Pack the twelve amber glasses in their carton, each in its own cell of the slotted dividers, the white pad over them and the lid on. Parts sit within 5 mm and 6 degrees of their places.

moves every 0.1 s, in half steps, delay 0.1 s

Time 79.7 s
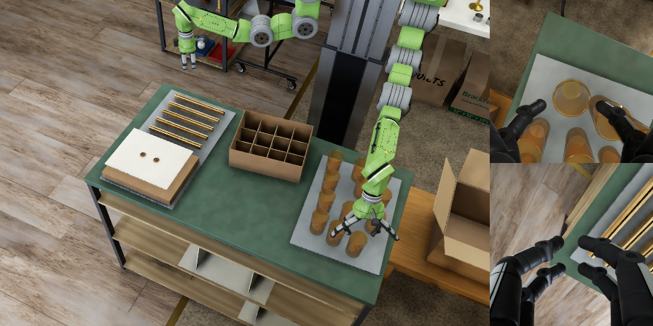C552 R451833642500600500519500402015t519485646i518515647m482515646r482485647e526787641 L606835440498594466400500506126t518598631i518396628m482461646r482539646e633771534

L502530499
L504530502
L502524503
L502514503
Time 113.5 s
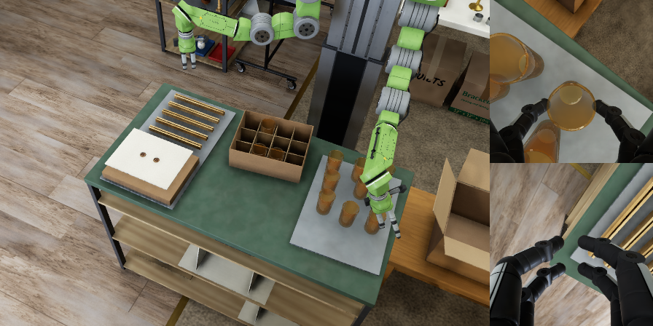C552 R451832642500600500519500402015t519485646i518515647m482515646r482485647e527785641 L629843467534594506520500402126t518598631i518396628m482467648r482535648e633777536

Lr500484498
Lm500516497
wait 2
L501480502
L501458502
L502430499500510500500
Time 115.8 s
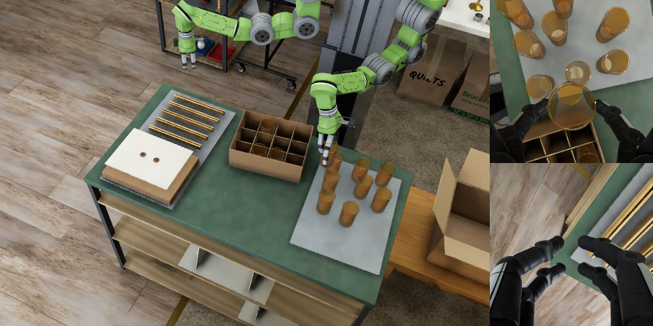C552 R451832642500600500519500402015t519485646i518515647m482515646r482485647e527785641 L584813519527594478437500422126t518598631i518396628m482467648r482535648e626777577

L432508582503530501500
L435508580501528502500
L441508573501526502500
L454506557501520502500
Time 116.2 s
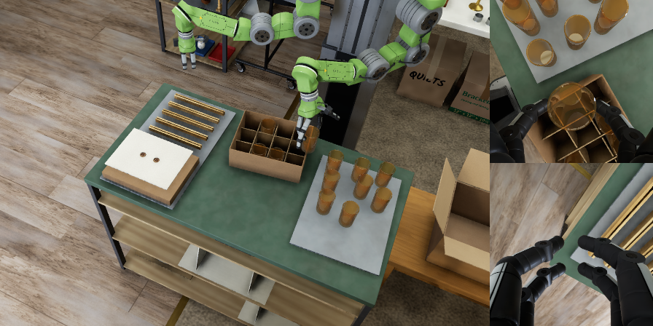C552 R451832642500600500519500402015t519485646i518515647m482515646r482485647e527785641 L569815536522594473422500438126t518598631i518396628m482467648r482535648e623778584

L469502540503514501500
L486500522
L498500508501502502500
hold
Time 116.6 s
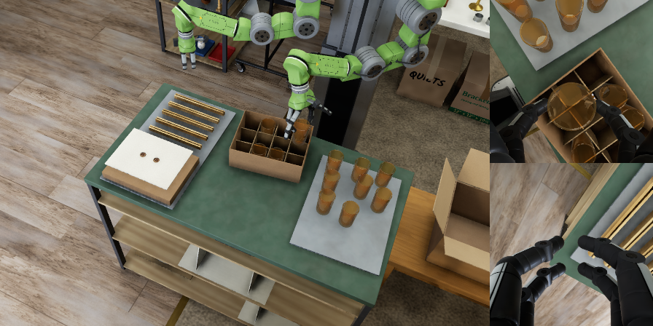C552 R451833642500600500519500402015t519485646i518515647m482515646r482485647e527785641 L565815542520594472418501443126t518598631i518396628m482467648r482535648e621778586

hold
hold
hold
L503508501
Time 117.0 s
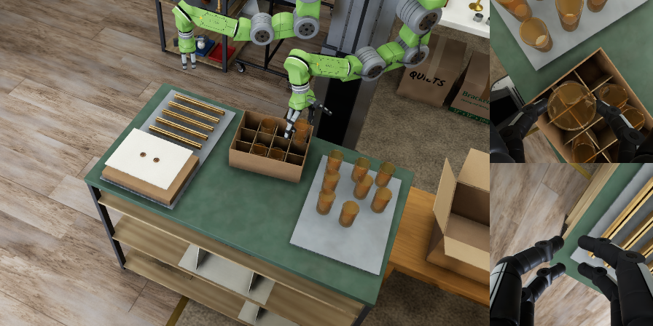C552 R451832642500600500519500402015t519485646i518515647m482515646r482485647e527785641 L565816542520594472418500443126t518598631i518396628m482467648r482535648e621778586

L503522501
L504536499e507518503
L504546499499502503500e509516503
L503556501e511518505
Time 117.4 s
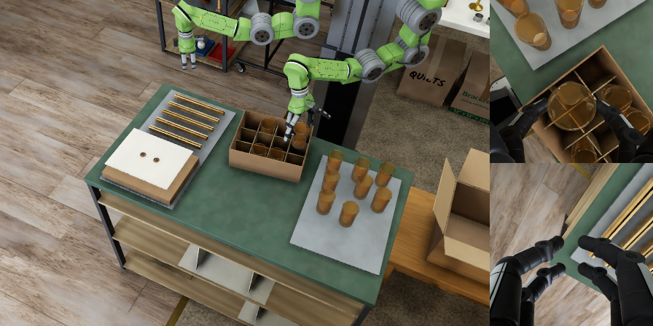C552 R451832642500600500519500402015t519485646i518515647m482515646r482485647e527785641 L565822541520594472418500443126t518598631i518396628m482467648r482535648e622781586

L503560501
L504558502500500500500
L504552502
L501542502
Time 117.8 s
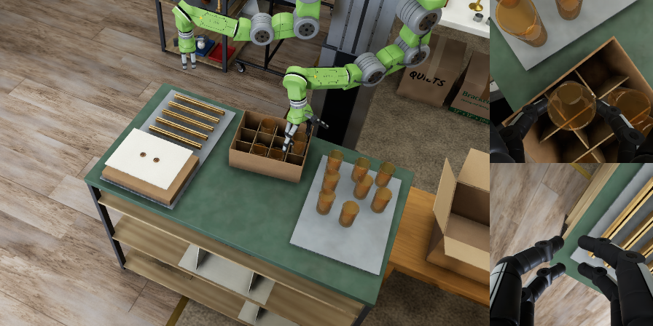C552 R451832642500600500519500402015t519485646i518515647m482515646r482485647e527785641 L565835541520594472418500443126t518598631i518396628m482467648r482535648e624786587

L501534502
L504524502
L504518502
L504512502
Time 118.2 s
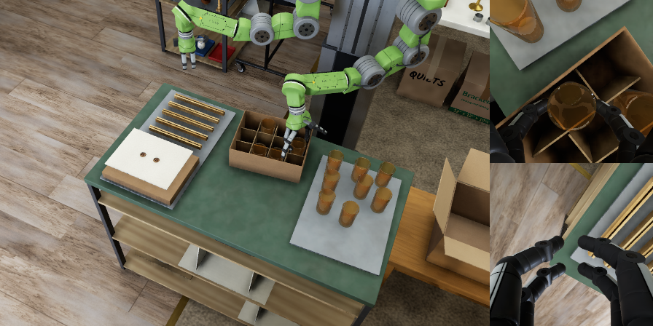C552 R451832642500600500519500402015t519485646i518515647m482515646r482485647e527785641 L565842541520594472418500443126t518598631i518396628m482467648r482535648e624789587

L501508502
hold
hold
hold
